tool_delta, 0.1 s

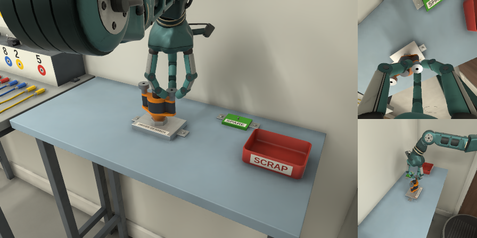R -19 283 590, -1 100 -5, -2 -5 -100, 22, tips 0 -21 153, 16 9 153, -17 10 153. Base. Camera 393, -1 52 85, 100 1 0

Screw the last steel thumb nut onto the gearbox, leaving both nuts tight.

R501500497500502469502t500499499i501501499m498501499 B500500500
